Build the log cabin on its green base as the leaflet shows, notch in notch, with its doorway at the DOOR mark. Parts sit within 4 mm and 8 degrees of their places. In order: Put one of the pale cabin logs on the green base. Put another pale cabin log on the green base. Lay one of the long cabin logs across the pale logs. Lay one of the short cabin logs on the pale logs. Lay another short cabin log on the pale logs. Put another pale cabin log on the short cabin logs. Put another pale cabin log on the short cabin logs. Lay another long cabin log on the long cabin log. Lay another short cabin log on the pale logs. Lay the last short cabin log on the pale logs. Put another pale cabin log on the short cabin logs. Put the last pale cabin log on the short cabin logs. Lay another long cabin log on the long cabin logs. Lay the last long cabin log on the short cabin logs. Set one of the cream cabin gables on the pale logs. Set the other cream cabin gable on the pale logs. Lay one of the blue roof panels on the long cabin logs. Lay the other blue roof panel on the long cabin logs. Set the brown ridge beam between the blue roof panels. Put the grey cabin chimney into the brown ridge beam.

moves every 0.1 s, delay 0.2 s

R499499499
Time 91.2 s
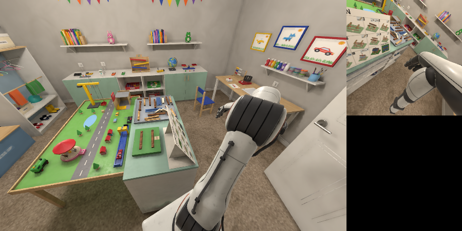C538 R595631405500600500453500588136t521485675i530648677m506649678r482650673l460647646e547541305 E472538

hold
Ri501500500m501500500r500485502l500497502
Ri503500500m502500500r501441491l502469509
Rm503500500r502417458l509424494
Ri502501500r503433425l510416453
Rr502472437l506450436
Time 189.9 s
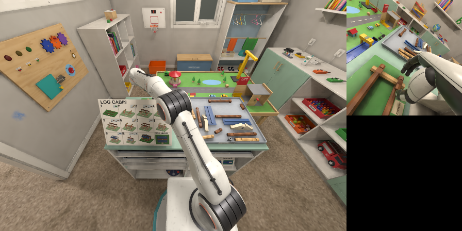C548 R482650415500600501600500496063t521524677i534608678m509608678r486557594l469556584e501565324 E500548

hold
R501499499
R502497499t500503500i500497500m500497500
R506490499500502500500t500509500i500491500m500492500
R514485499500504500500t500512500i500487500m500488500
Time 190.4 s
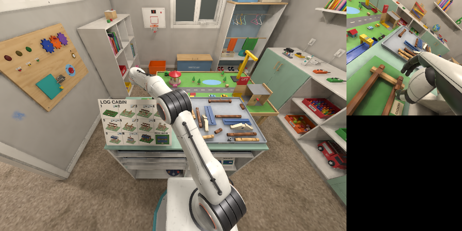C548 R482649415500600501600500496063t521524677i534608678m509608678r486557594l469556584e501565323 E500548

R530490499500508500500t500511500i500487500m500488500
R544500498500513500500t500510500i500487500m500488500
R549505496500515501500t500510500i500487500m500488500
R547505492499515500500t500510500i500493500m500489500
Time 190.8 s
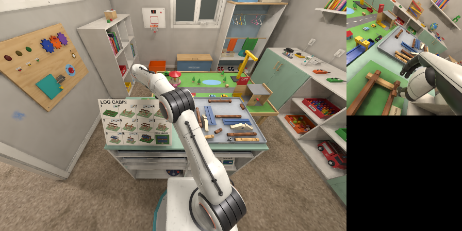C548 R486645415500600501600500492042t521534677i534597678m509598678r486557594l469556584e504562323 E500548

R543503485499517500500t500510500i500494500m500495500
R537503479499517500500t500504500m500497500
R533502475500517499500t500500499
R530503472499517499500t500504499i499497499m500496499r500500499l501500499
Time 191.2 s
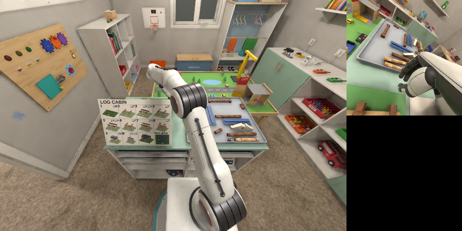C548 R506647412499600500595501469015t521547677i534584679m509583678r486557594l469556584e513558324 E500548

R527503471499517500500t500502500i500500499m500499500r500501500l501500500
R526502469499518500500r500501500
R524501468499517500500r500500501l500500501
R523502467498517500500
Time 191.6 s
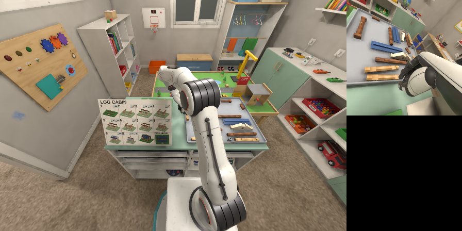C548 R521649400499600501582501443006t521552676i533579678m509580678r486557593l470556584e520551320 E500548

R523502467498517500500
R523502466499518499500
R521502465499517500500r500500499
R520502465498517500500
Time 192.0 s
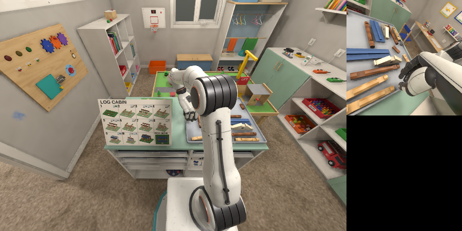C548 R531650386499600501564501423008t521552677i534581678m509581678r486557594l470556585e527545314 E500548

R521501464498517500500
R520501465499517500500
R520501465499517500500
R519502466499517500500
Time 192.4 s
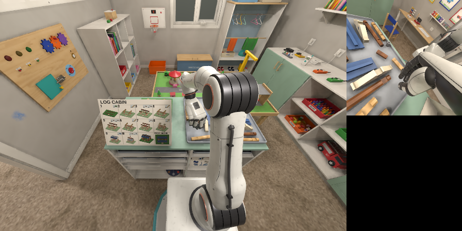C548 R540651371499600501542501409008t521552677i534581678m509581678r486557594l470556585e533540306 E500548

R515501472499513500500
R511500480499509500500
R506500489499505500500
hold
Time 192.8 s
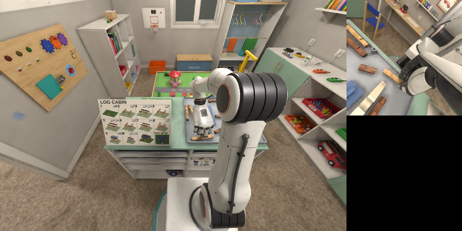C548 R548652357499600501519502402008t521552676i534581678m509581678r486557594l470556585e538535298 E500548

hold
R500499499
R500500499
R500507499
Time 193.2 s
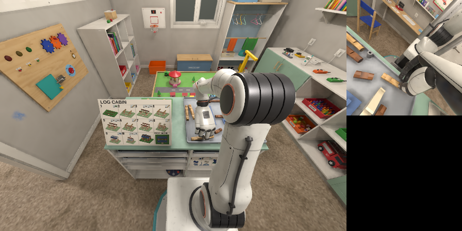C548 R549653354499600501514501401008t521552676i534581678m509581678r486557594l470556585e539535297 E500548

R500515500
R500517501
R500514503
R499507508500501500500
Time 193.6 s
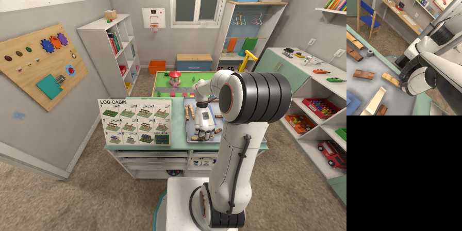C548 R549656354499600500514500401008t521552676i534581678m509581678r486557594l470556585e539536299 E500548

R498501512
R498500514
R498500513
R499500508
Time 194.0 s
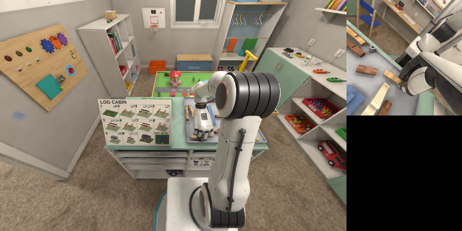C548 R549660357499600500514500401009t521552677i534581678m509582678r486557594l470556585e539538304 E500548

R500500503m499499499
Ri499500501
hold
Rt500497500i499503500m500502499
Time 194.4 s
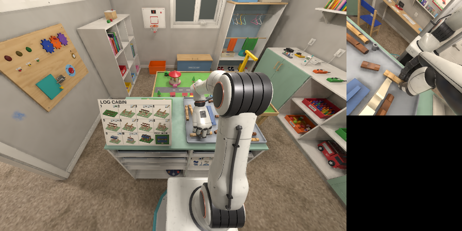C548 R548660361499600500514500401009t521552677i534581678m509582678r486557594l470556585e538540307 E500548

Rt500490500i500510500m500509499
Rt501487500i500513500m500511500
Rt500492500i501508500m500507501
Rt500498500i501501500
hold
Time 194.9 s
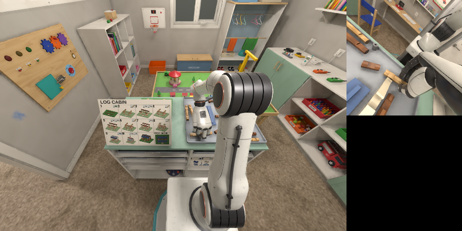C548 R548660361499600500514500401027t521543677i533591679m508590677r486557594l470556585e538540307 E500548

Rt500501500
Rt500501500
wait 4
R501500499
R500504499500501500500
R500508498500503500500
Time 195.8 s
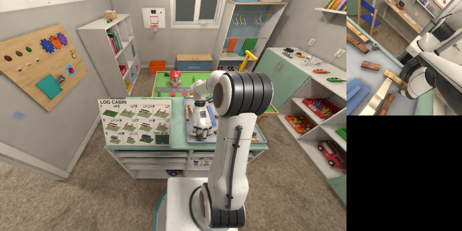C548 R548660361499600500514500401030t521541677i534592678m508592678r486557594l470556585e538540307 E500548

R500506498
hold
hold
hold
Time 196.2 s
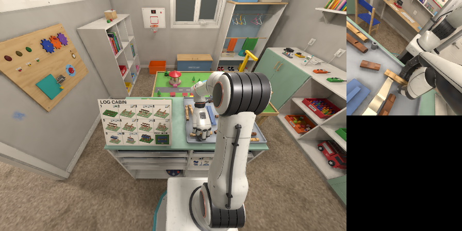C548 R548663361499600500511500401030t521541677i534592678m508592678r486557594l470556585e539540308 E500548

hold
hold
R500500499
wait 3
Rt500505500i500493499m501495500
hold
Rt500504500i500494500m500495500
Rt500501500i500499500m500495500
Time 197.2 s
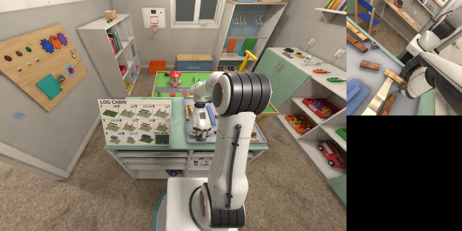C548 R548663361499600500511500401027t521542677i534590678m509591678r486557594l470556585e539540308 E500548

Rt500499500i499501500m500495500
R500500500t500503499i499498499m500499499
Rt501509498i499495499m499499499r500500498l501500498
Rt501514496i499493498m499496497r500500496l501501496
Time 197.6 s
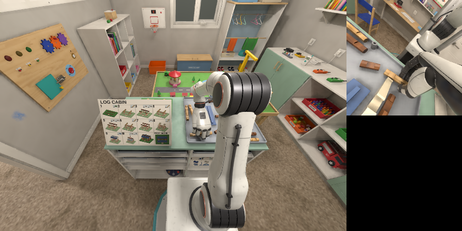C548 R548663361499600500511500401021t521544677i534586678m509584678r486557594l470556585e539540308 E500548

Rt501514496i499493498r500500496
Rm500494497r500500496l501501496
R500493499i499493498m500494498r500500496l501501497
R500481499r500501496l500501497
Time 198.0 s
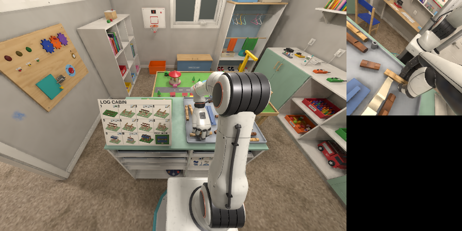C548 R548663361499600500511500401017t521547676i533585678m509585677r486557590l470557581e539540308 E500548

R499471500r500501496l500501497
R498467504500498500500
R492471513500495500500r499501496l500501497
R484478525500490500500
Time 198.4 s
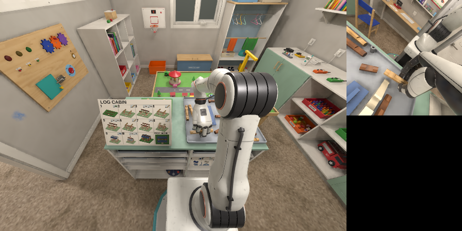C548 R547655361499600500511501401017t522547676i534585678m509585678r486558585l470558577e538538304 E500548

R478486535499486499500r500501497l500501497
R474493541499484499500r500502498
R472498543500483500500
R472500544501483500500
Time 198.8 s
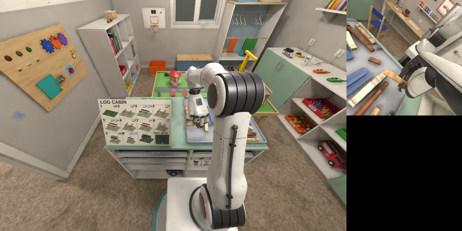C548 R540645374499600499528500404017t522547676i534585678m509585678r486559581l469559573e535540308 E500548

R470500545501482500500r499502499
R470500543501481500500
R470500541502481500500
R470501538502481500500
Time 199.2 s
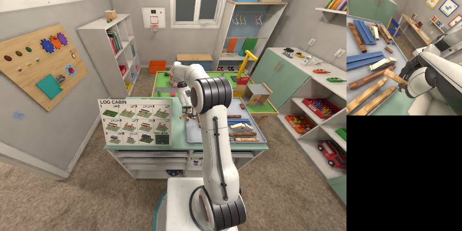C548 R528644393499600498552498415017t522547676i534585678m509585678r486561580l469560572e527551321 E500548

R470500534502481501500
R470500531502481501500
R471499527502481500500
R471500522502482500500
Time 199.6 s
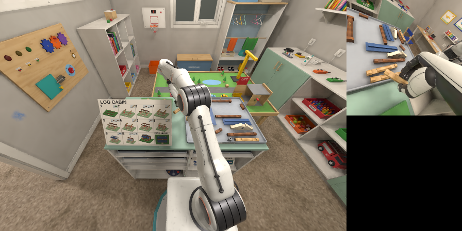C548 R515645409500600498574499433017t522547676i534585678m509585678r485561579l469560572e518563330 E500548

R470499519502481501500
R470499515501481501500
R470499513501481500500
R470499512502481500500
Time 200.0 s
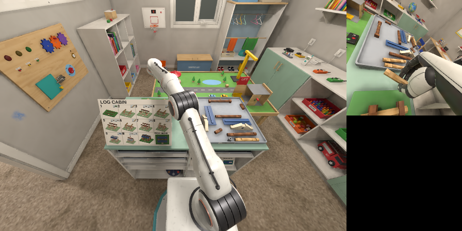C548 R502645418500600498590499456017t522547676i534585678m509585678r485561579l469560572e510573334 E500548

R470499512502481501500
R470499511501482501500
R474502509501484501500
R481507507501488501500
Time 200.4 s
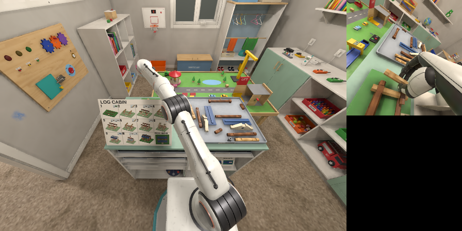C548 R489645424500600498598500482017t522547676i534585678m509585678r485561579l469560572e503577333 E500548

R490508504501493500500
R497504501
R499500500
R500499500501500501500
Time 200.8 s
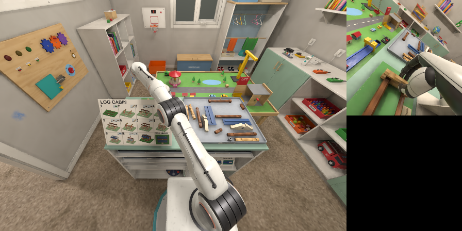C548 R482648426501600498600499497017t522547676i534585678m509585678r485561579l469560572e499581333 E500548

hold
hold
R501504498
R501509498
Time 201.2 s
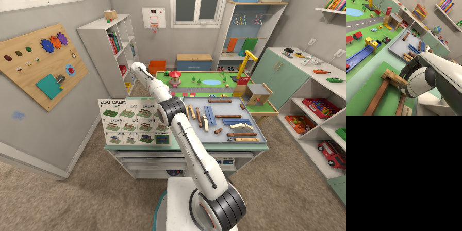C548 R482648427500600499600500497017t522547676i534585678m509585678r485561579l469560572e499580332 E500548

R501510498
R501508499t501512497i499492498
R501504499
hold
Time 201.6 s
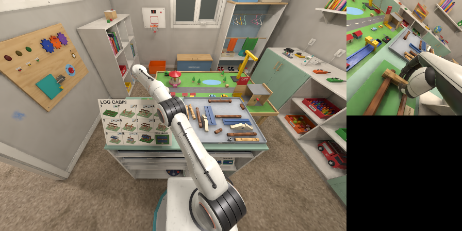C548 R482652427500600499600500497017t522547676i534585678m509585678r485561579l469560572e499580332 E500548

hold
R501501500
R501500501
R500500500
hold
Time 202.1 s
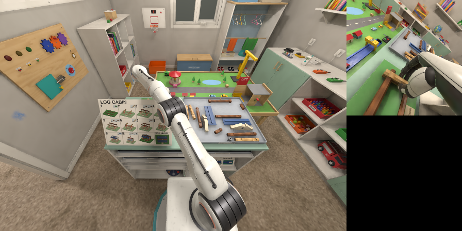C548 R482652427500600500600500497017t521547676i534585678m509585677r485561579l469560572e499580333 E500548

R500499497
R500499496
R501499497
R502499498
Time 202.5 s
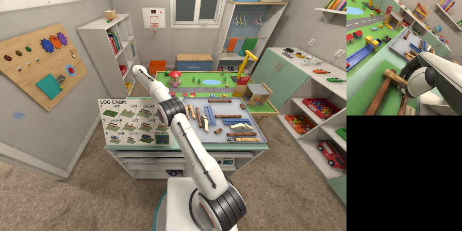C548 R482652427500600499600500497017t521547676i534585678m509585678r485561579l469560572e499580333 E500548

R503499499
hold
R502499500
R502499501
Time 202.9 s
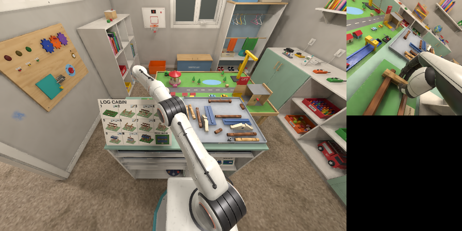C548 R482652426500600499600500497017t521546676i534585678m509585678r485561579l469560572e499579332 E500548

R501500501
R500499500
R499499499
hold
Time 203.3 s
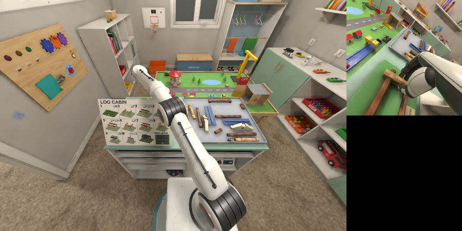C548 R482652427500600499600500497017t521546676i534584678m509585678r485561579l469560572e499580333 E500548

R500500498
hold
R501500498
hold
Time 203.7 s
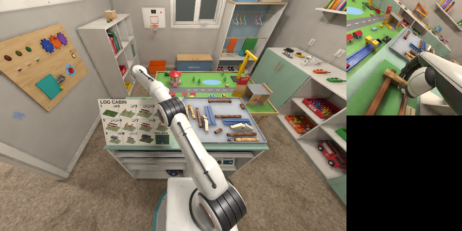C548 R482653427500600499600500497017t521546676i534584678m509585678r485561579l469560572e499581333 E500548

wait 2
Rt501506498i499496498m500498499
Rt500499500i500499500m500499500
Ri500501500m500501500
Rt500499500i500502500m500502500
Rt500498500i500502500m500503500
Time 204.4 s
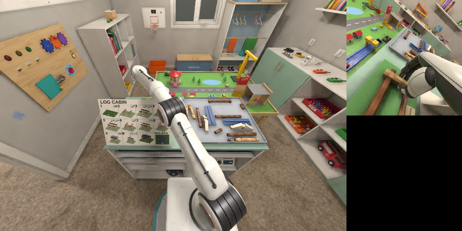C548 R482653427500600499600500497019t522545676i534585678m509585678r485561579l469560572e499580332 E500548

Rt500497500i500503500m500503500
Rt500497500i500503500m500503500
Ri500504500m500503500r500499502l500499502
Rr500497508l501497507
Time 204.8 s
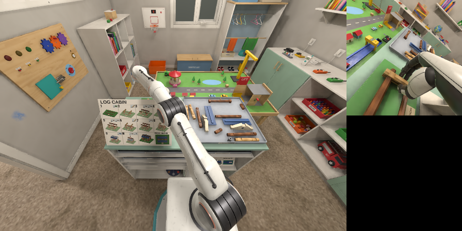C548 R482653427500600499600500497024t521543677i534588678m509589678r485561579l469560572e499580332 E500548

Rr500498505l501498505
Rr501496506l501498507
Rr501497505l501499506
Rl501499505
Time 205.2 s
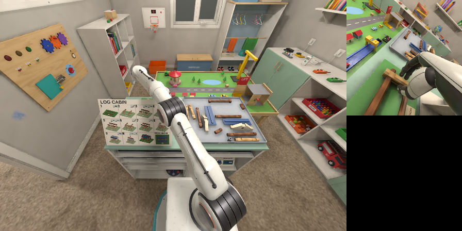C548 R482653427500600499600500497029t521541676i534592678m509591678r486559586l469557578e499580332 E500548

Rr500500503
R502493499l500500501
R501482499r499501502
R509476498
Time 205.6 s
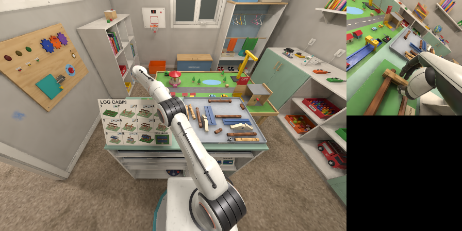C548 R482653427500600499600500497029t521541676i534592678m509591678r486556591l470556584e499580332 E500548

R523481495500498500500r500501502
R537490493500497500500
R545498491500497500500
R549505490500496500500
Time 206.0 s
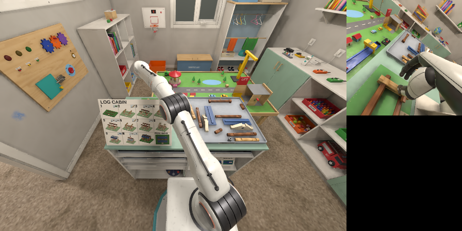C548 R487645426500600500600500498029t521541676i534592678m509591678r486557593l469556584e502573330 E500548

R550507490500496500500
R550507490500496500500
R551507490500496499500
R551507491500496499500
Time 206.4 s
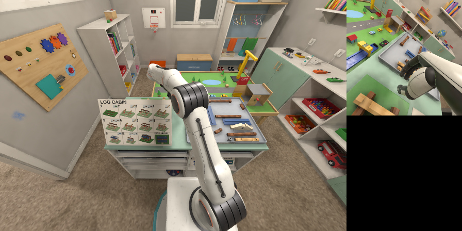C548 R509647422499600500600501505029t521541676i534592678m509591678r486557594l470556584e513557323 E500548

R550508491500496499500
R545507491501497499500
R534504493501498499500
R521502495500499499500
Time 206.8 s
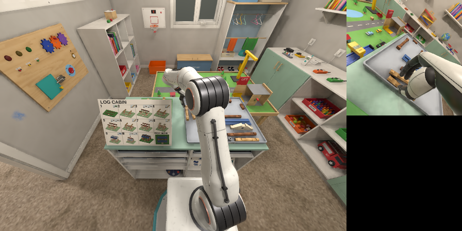C548 R529651418499600499599501511029t521541676i534592678m509591678r486557594l470556584e523548317 E500548

R509500498
hold
hold
hold
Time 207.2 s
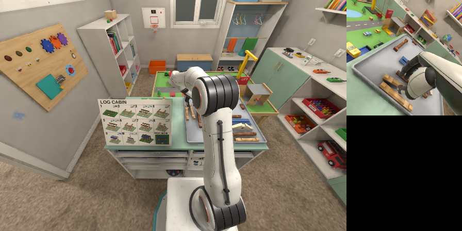C548 R539653416499600500599501514029t521541676i534592678m509591678r486557594l470556584e527546314 E500548

Rt500505500i500494500m500494500
Rt500511500i500489500m500490500
Rt500504499i499498499m500499499r500500499
Rt500500501i500498500m500499500r499500500
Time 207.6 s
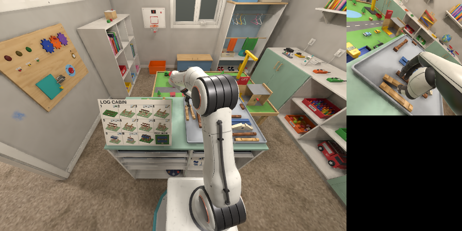C548 R539652416500600500599500513023t521544677i534588678m509588678r486557594l470556584e527546314 E500548

Rt500503500i500497500m500497500
Rt500503500i500496500m500496500
Rt500504499m500499499
Rt501507498i499497499m500497499r500501498l501500498
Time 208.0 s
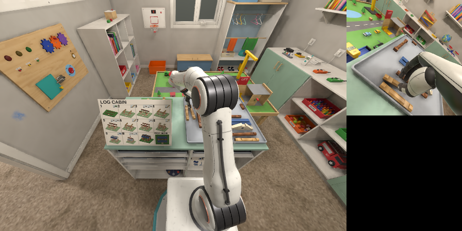C548 R539652416500600500599500513013t521549677i534583678m509583678r485557594l469556584e527546314 E500548

Rt500501500i500499500m500500501r501500500l501500500
Rt500503499i500498499m500498500r500500499l501500499
Rt500507498i499496499m500496499r500500496l500500496
Rt500498501i500501501m500499500r500500501l500500501
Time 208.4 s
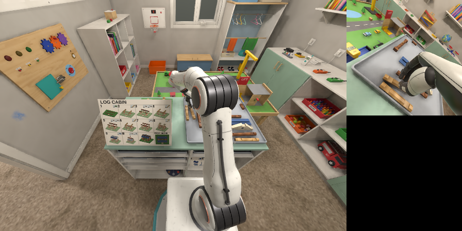C548 R539652416500600500599500513006t522553676i533580678m509582678r486557593l470556584e527546314 E500548

Rt500499501i500501501m500499500r500500501l500500502
Rt499495502i501503501m500502501r500500503
R501504499
R501512499
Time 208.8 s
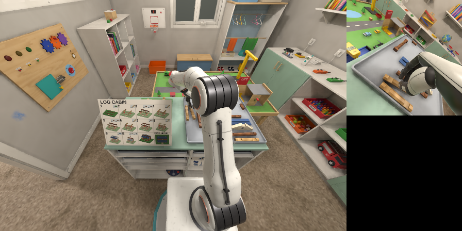C548 R539652416500600500599500513004t522554676i533580678m509580677r486557593l470556584e527546314 E500548

R500517500t500499500
R500516502
R500510505
R499504510
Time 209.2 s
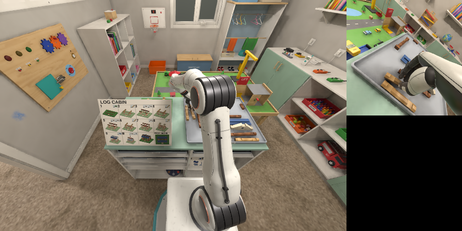C548 R539657417500600500599500513008t521552677i534581678m509581678r486557594l469556584e526547316 E500548

R498500513
R498500514
R499500514
R499500514t501501500
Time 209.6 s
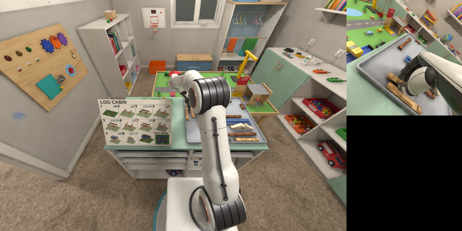C548 R538660422500600500599500513009t521551677i534581678m509581678r486557594l469556584e525551320 E500548

R498500514
R498500513t501502500
R498500513
R499500514
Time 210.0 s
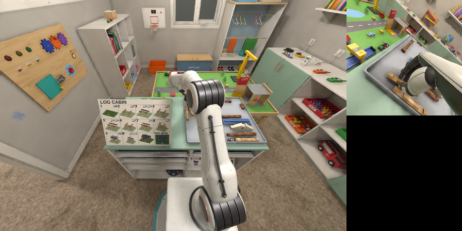C548 R537660428500600499599500513009t521551677i534581678m509581678r486557594l469556584e525555325 E500548

R498500514
R498500513t502502499i499499499
R499500510
hold
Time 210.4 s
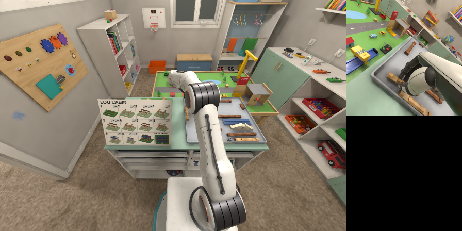C548 R536660433500600499599500513009t521551677i534582678m509582678r486557594l470556584e524560329 E500548

Ri500499500
R500500499
Rm499499500
Rt501495500i500506500m499506500
